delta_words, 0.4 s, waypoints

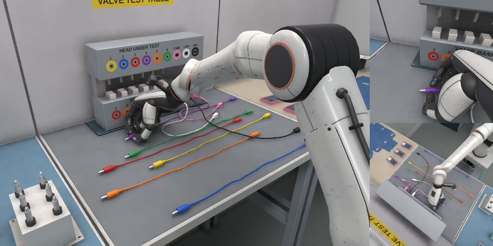R -160 463 799, -42 87 -27, -53 1 85, 2, tips 25 49 155, 26 84 157, 9 61 105, -14 58 93, -30 55 85. Base. Camera 1312, 1 45 89, 100 -1 0

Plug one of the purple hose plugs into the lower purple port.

R right 1 down 5 tipaway 0 close 2t500504498i500493498m500500499r500500499l500500499 B500500500
